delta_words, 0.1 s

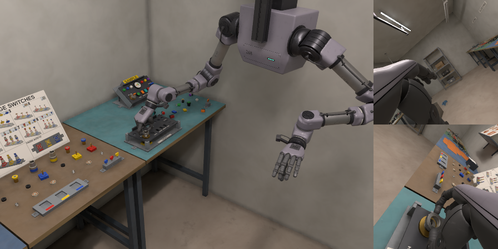R -207 909 1512, 0 100 0, -70 0 -71, 16, tips 15 25 109, 23 67 110, 5 45 62, -12 43 56, -28 40 50. L 341 754 961, -33 77 -55, 39 64 66, 96, tips 15 12 123, 26 -105 124, 5 -106 125, -16 -106 122, -40 -102 103. Base. Camera 981, 1 49 87, 100 -1 0

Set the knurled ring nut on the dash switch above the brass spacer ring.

R left 1 down 3 close 15t504523489i498477486m500500500r500500500l500500500 L right 0 B500500500
